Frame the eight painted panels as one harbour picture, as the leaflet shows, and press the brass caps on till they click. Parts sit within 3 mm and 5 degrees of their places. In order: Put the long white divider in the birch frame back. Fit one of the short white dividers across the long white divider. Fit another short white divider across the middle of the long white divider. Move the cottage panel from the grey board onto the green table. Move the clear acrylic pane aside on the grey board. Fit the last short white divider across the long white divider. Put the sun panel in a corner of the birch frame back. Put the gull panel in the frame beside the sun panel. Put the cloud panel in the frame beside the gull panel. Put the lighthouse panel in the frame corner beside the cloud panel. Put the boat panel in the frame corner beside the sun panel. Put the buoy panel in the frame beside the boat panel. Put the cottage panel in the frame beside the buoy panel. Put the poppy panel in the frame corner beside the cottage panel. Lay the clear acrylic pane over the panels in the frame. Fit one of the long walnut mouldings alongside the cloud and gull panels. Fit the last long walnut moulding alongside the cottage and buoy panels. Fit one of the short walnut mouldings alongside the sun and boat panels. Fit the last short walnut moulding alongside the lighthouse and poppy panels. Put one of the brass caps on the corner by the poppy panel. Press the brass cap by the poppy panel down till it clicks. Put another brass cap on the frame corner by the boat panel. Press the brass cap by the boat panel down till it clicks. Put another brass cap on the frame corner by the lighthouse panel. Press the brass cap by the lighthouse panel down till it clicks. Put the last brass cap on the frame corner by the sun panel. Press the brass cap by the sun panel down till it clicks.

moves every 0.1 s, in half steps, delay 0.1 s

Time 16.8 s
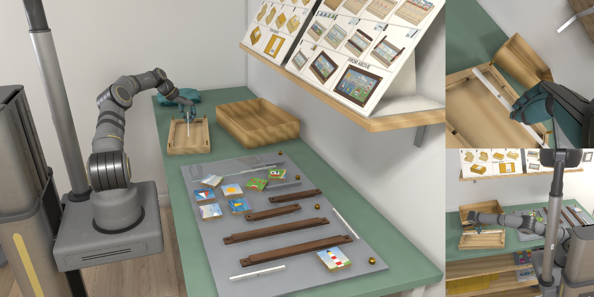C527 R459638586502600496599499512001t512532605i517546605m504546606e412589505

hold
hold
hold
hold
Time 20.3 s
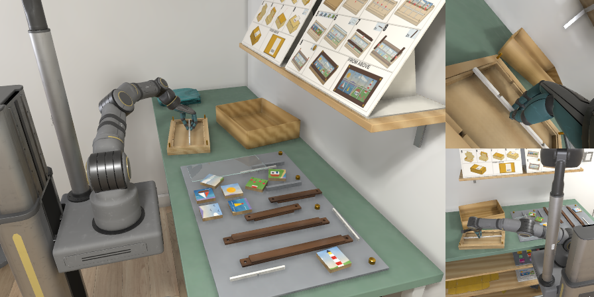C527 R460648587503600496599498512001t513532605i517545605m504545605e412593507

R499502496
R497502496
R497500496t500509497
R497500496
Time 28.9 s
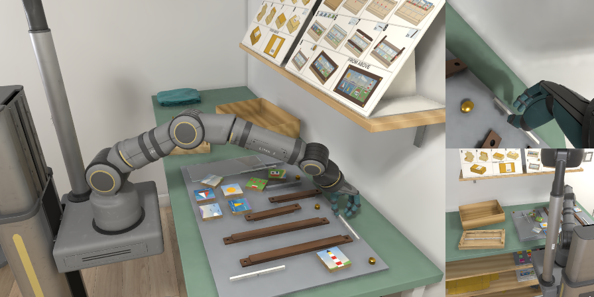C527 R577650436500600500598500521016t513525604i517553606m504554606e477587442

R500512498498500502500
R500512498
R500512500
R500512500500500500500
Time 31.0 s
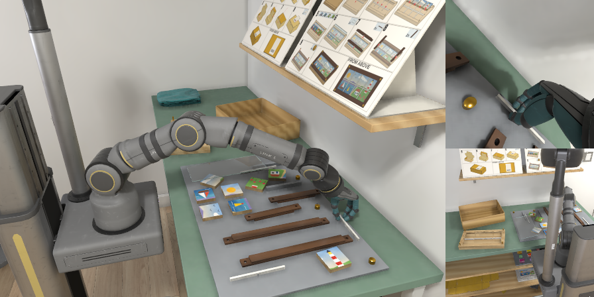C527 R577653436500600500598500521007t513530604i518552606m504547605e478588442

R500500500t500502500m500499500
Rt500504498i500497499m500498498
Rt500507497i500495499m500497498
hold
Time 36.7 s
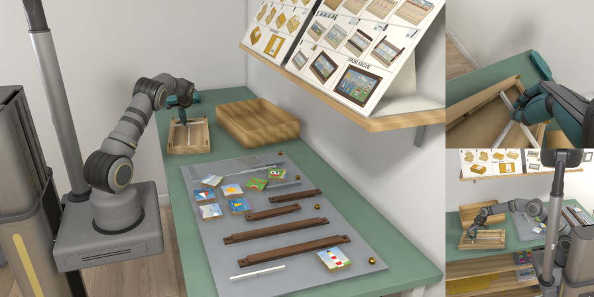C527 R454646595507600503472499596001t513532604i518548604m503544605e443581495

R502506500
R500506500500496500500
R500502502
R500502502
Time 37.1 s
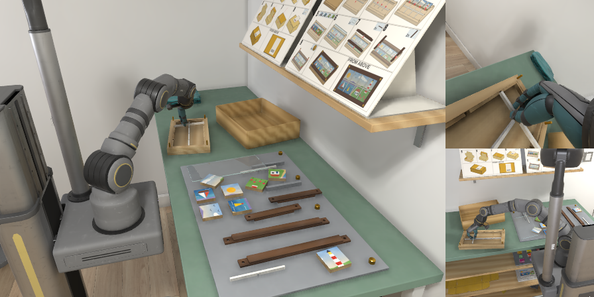C527 R454647596507600503470500595001t513532604i518548604m503544605e444582496

R501500504
hold
R499500504
R498500502
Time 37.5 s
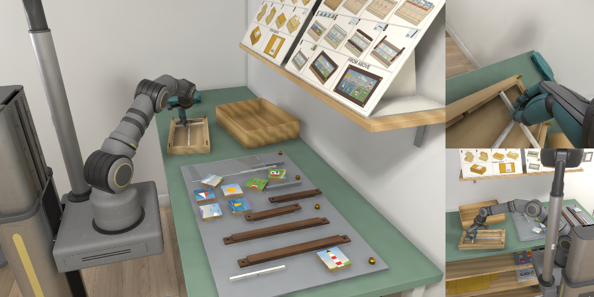C527 R454648596507600503470500595001t513532604i518548604m503544605e444583496

R496500503
R496500503
R498502500498500502500
R500502498499500506500
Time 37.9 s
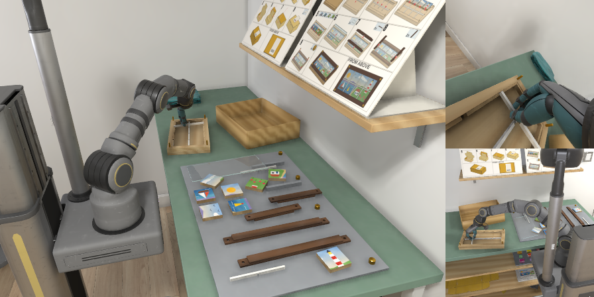C527 R453648597507600503470500595001t513532604i518548604m503544605e444583497

R502504498500500510500
R501504496500500512500t499506498i499497499m501497499
R503504495500500510500
R503502495499500508500
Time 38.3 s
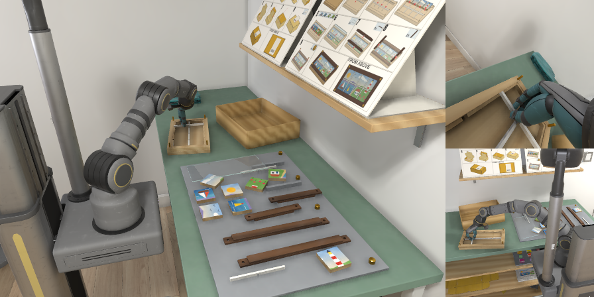C527 R453649597502600502470499595001t513532604i517548604m504545605e445584497

R503500495
R503500495
R503500495
R503500495498500502500
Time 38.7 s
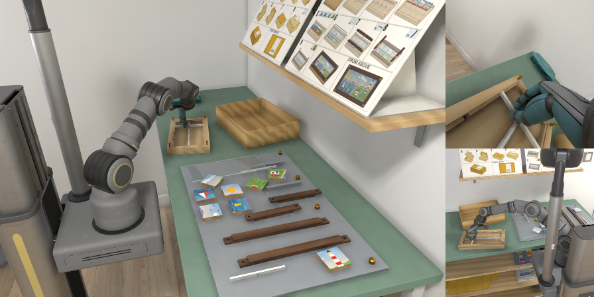C527 R453649596500600502470498595001t513533604i517548604m504545606e446585497

R503500495
hold
R503500495500500500500
hold
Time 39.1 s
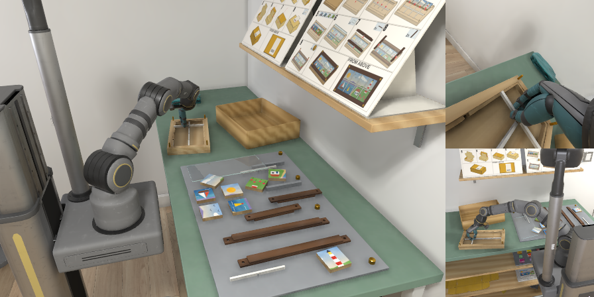C527 R453649596499600502470498595001t513533604i517548604m504545606e446585497

hold
hold
hold
hold
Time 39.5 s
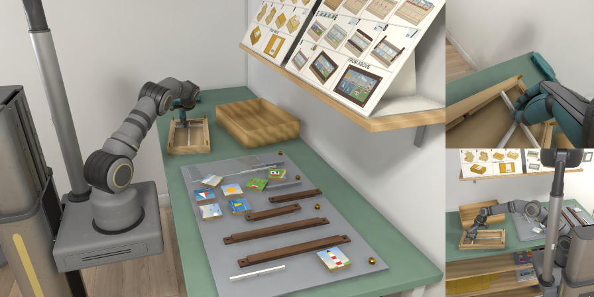C527 R454649596499600502470498595001t513533604i517548604m504545606e446585497

R502504498498498500500
R504508499496498501500
R504510499
R502510500496498501500
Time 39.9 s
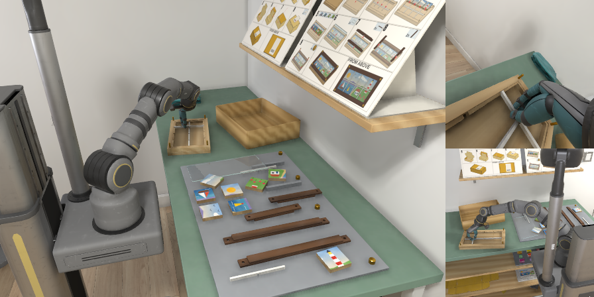C527 R454650596499600501469499595001t513533604i517548604m504545606e447586497

R500506500
R498502498
hold
R497500494
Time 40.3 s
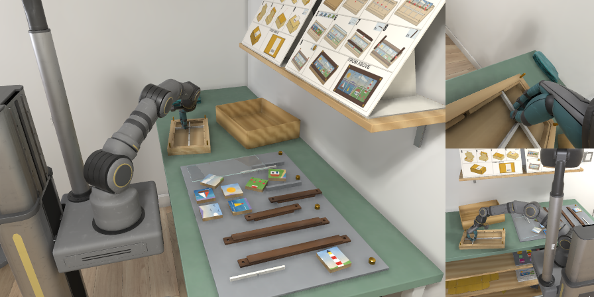C527 R454651596499600499468500595001t513533604i517548604m504545606e446587498

R501500496
R504500497
R504502499
R502504500t500504499i500497499m500497499
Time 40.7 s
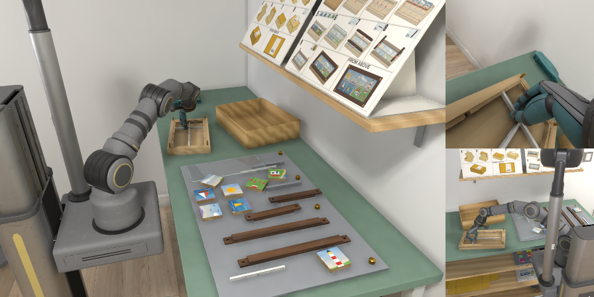C527 R454651596499600499468500595001t513533604i517548604m504545606e447587498

Rt500501500i500499500m500499500
Rt500499500i500501500m500501500
Ri500502500m500502500
Rt500499500i500502500m500503500
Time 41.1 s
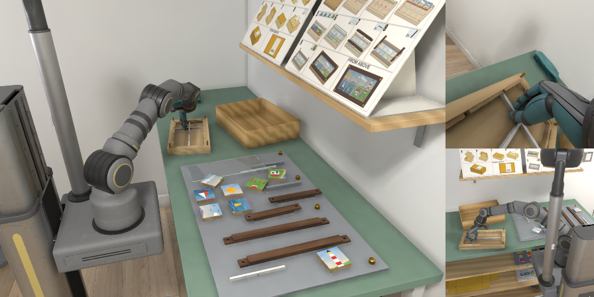C527 R454652596499600499468500595003t513531605i517549605m504545606e447587498

Rt500498500i500503500m500503500
Rt500496500m500504500
Ri500501500
Rt500496499i500498500
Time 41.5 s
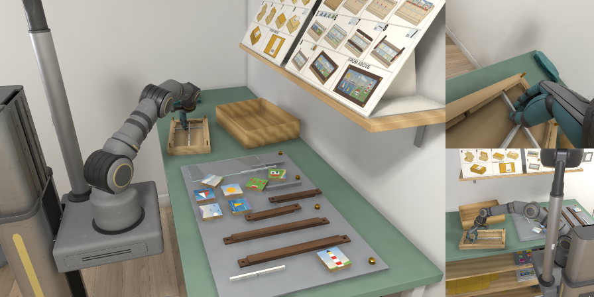C527 R454652596499600499468500595008t513529604i517552605m504549605e447587498

hold
Rt500499500
hold
Rt500501501
Rt500501500
hold
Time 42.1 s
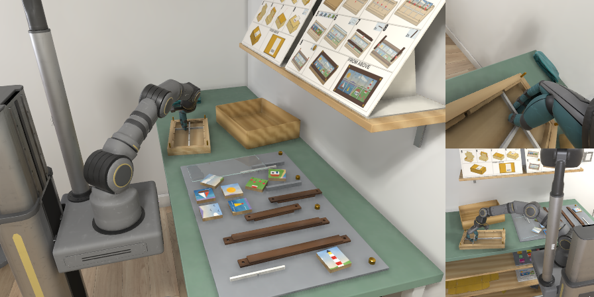C527 R454652596499600499468500595010t513527604i517550605m504550605e447587498

Rt500501500
hold
R500496498
R500486498
R502470498t500498500i500502500m500503500
R507442493i500503500m500504500
R516420485500504500500t500498500
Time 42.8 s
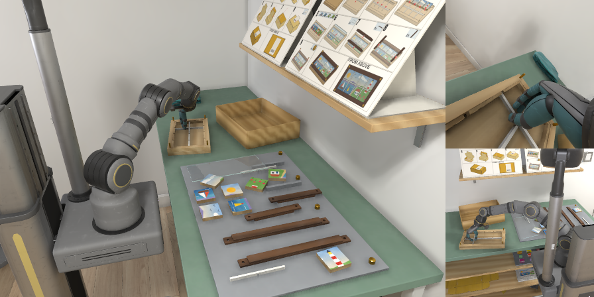C527 R454650596499600499468500595011t513527604i517550605m504551605e446587498

R543424458500524500500i501502501
R574442426500548500500t500499500
R606468396500568500500m499500500
R627484377500578500500
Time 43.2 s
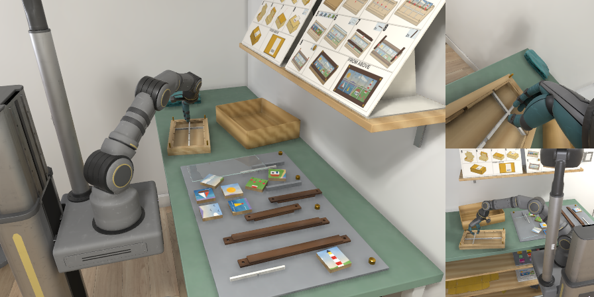C527 R460639590499600500481500598015t513526604i518553605m504554605e446580493

R635494367500584500500
R640498362500584498500
R640498360500586498500
R642498360498586498500
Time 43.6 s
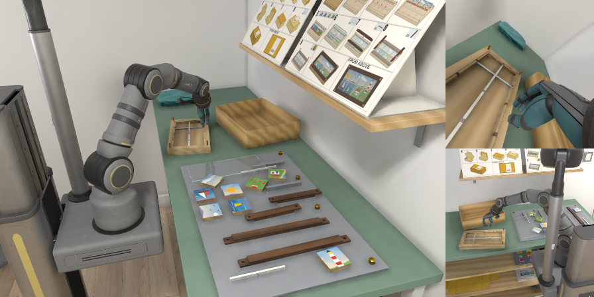C527 R479638571499600500523500597016t513525604i518553605m503554605e444567480

R638498358498586500500
R635498355498588500500
R628498348500588498500
R619498341498590498500
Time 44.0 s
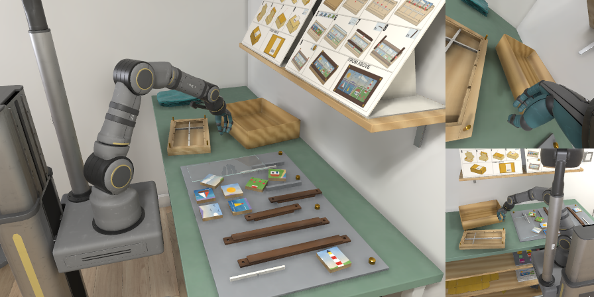C527 R499638550499600500562501578016t513525604i518553605m503554605e439561473

R609498335500592498500
R599498331498592498500
R587498325498590498500
R574498319498584498500e480492491
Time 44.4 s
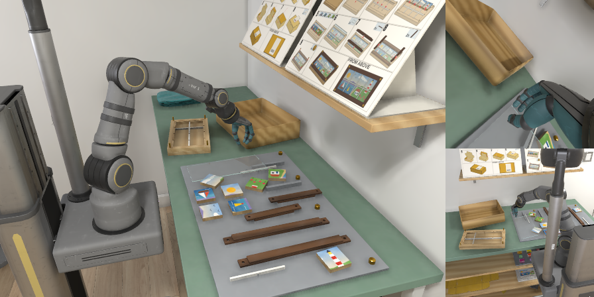C527 R515638525499600501591501542016t513525604i518553605m503554605e436559470

R561498313498580498500
R548498309498576498500
R534498307498574498500
R523498305498574500500
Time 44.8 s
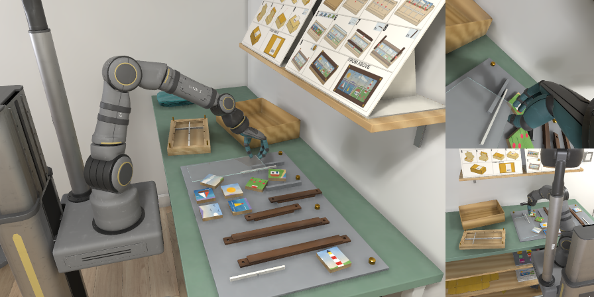C527 R524638498500600501600500502016t513525604i518553605m503554605e433557467

R511500303498572500500
R502498303498572500500
R496500304498570500500
R494498302498570500500
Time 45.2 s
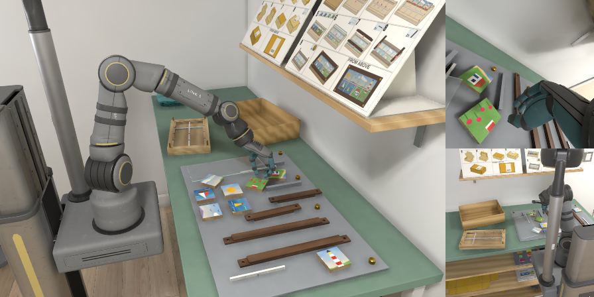C527 R525638469500600501594500465016t513525604i518553605m503554605e432556462

R492498302496568501500
R492498302498570500500
R490498305498570500500
R492498304498570500500
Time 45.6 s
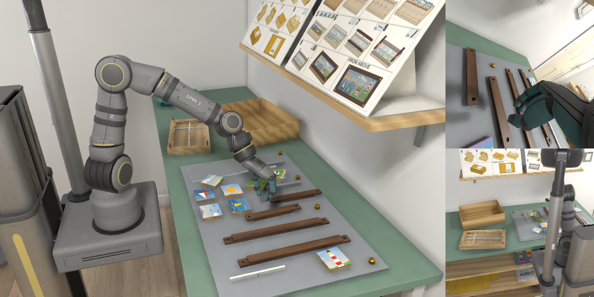C527 R524638440500600501576501435016t513525604i518553605m503554605e432555459

R492500304498568500500
R493500306498568500500
R492504315498564500500
R491510333498560500500
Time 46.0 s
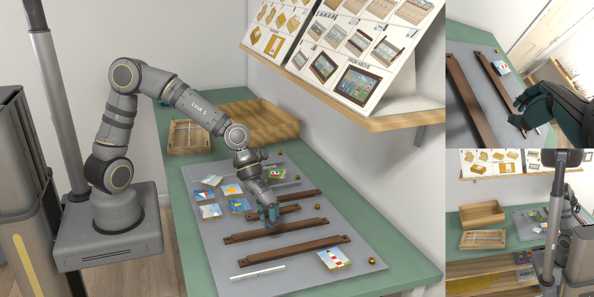C527 R522638411500600500548500412016t513525604i518553605m503554605e440558461

R492532373498544500500
R495552416500530500500
R498560454
R501556480
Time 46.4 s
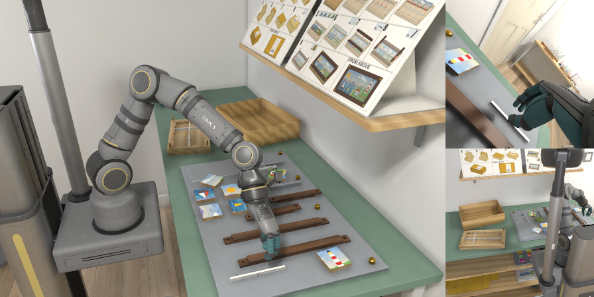C527 R521642392499600500526500404016t513525604i518553605m503554605e453563459

R499538492
hold
hold
hold
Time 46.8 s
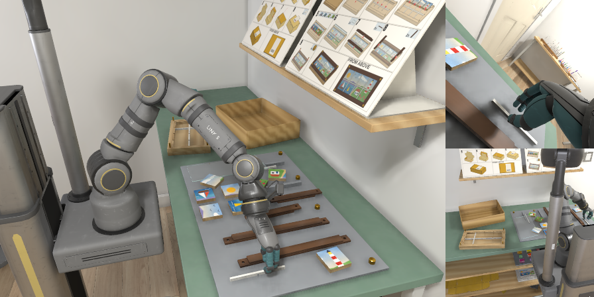C527 R521648390500600500524500403016t513525604i518553605m503554605e457566459

hold
R502500500
hold
R500504500
R500508500
R498512500
R498514500498500500500
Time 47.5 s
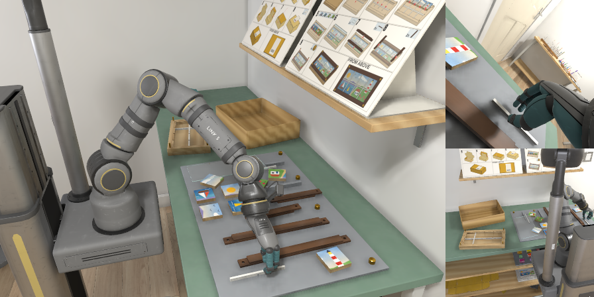C527 R521649390500600500525500403016t513525604i518553605m503554605e458566459

R498514500
R498514500
R498514500
R500514500
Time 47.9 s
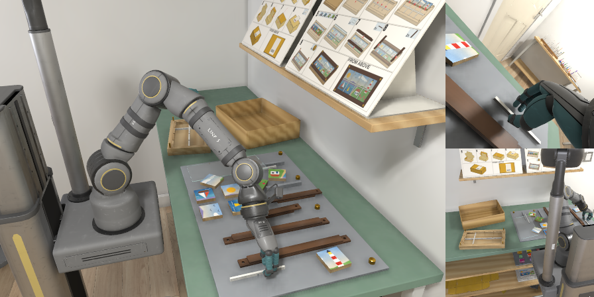C527 R521651390500600499525500403016t513525604i518553605m503554605e459567460

R500512500
R502512500
R500512500
R500510500
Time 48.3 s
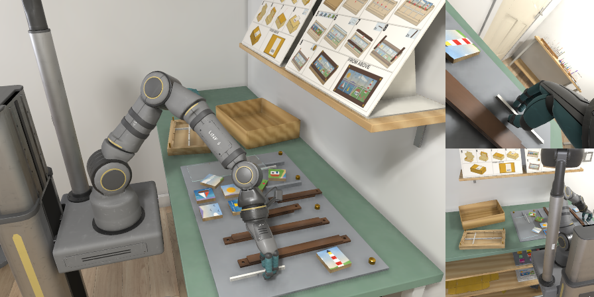C527 R520653390500600499525500403016t513525604i518553605m503554605e459568460

R500500500i500501500
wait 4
Rt500499500
Ri499500500m500499500
Rt500504500i500495500m500495500
hold
Rt500504500i500494500m500495500
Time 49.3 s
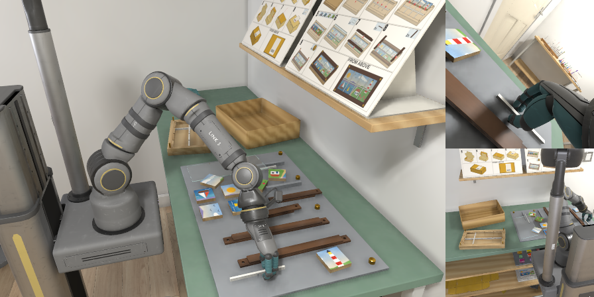C527 R520653390500600499525500403014t513526604i517553606m503552605e460568460

Rt500504500i500494500m500494500
Rt500504500i500494500m500495500
Rt500504500i500494499m500494499
Rt500502499i500497498m500499499
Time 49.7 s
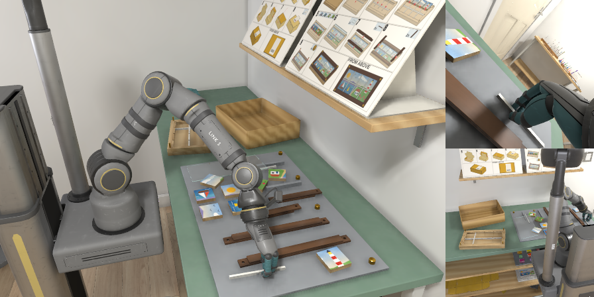C527 R520653390500600499525499403003t513530605i518546606m503546606e460568460

Rt500506498i499496498m501499499
Rt501508497i499495498m501499499
Rm500497499
hold
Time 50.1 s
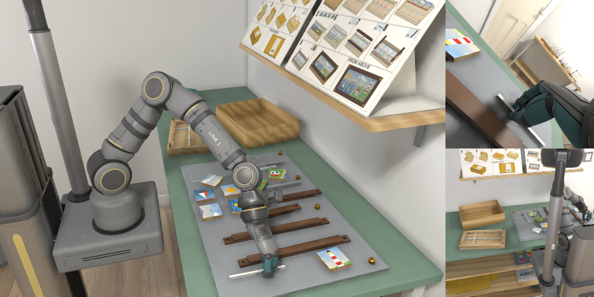C527 R520653391500600499525500403001t513531604i517545605m504545605e460568460

hold
hold
hold
hold
R500502500
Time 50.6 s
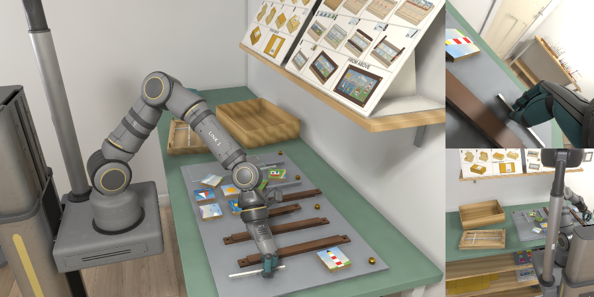C527 R520653391500600499525499403001t513531604i517545605m503545605e460568460

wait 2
R500490500
R500474500
R501444504
R500420514500498498500
R504418548500484500500
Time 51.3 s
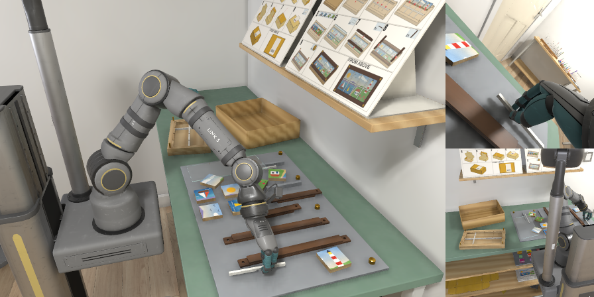C527 R521649391500600499525500403001t513531604i517545606m503545605e458567460

R507432590500466500500
R511458632500450500500
R512478662500438500500
R513494680500432502500
